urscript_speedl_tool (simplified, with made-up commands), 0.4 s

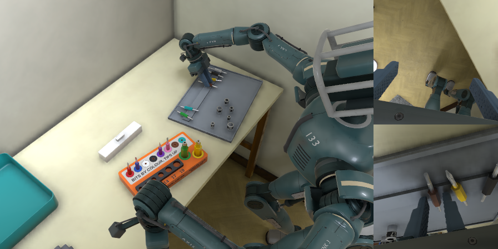R 102 1026 1145, 45 86 -22, 45 0 89, 23. L -63 809 326, 0 100 0, -13 0 99, 110. Base. Camera 1060, 0 76 66, 100 -1 0

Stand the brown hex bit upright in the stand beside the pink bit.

right: speedl(in_tool([0.002, -0.001, 0.004, 0.00, 0.00, 0.00]), a=5)
right: rq_move(254)
left: speedl(in_tool([0.000, 0.000, 0.000, 0.00, 0.00, 0.00]), a=5)
left: rq_move(0)
set_base([0.000, 0.000, 0.000])
